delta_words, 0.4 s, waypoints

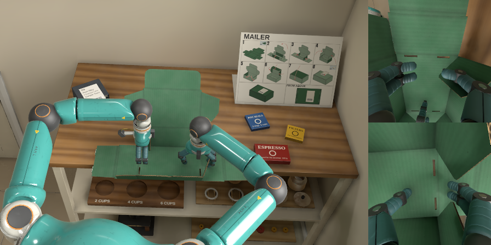R 103 1215 911, 2 99 15, 100 -2 -1, 71, tips 0 -45 144, 12 43 145, -12 44 145. L -96 1188 922, 0 100 1, 1 -1 100, 44, tips 0 30 129, 12 -31 131, -12 -31 131. Base. Camera 1234, 3 74 67, 100 -4 0

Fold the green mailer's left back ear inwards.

R left 2 down 14 near 1 cw 1 tipleft 2 close 15t500500501i500499500m500488502 L left 92 down 5 away 6 tipaway 0 close 1t500500499i500500500m500500500 B500500500
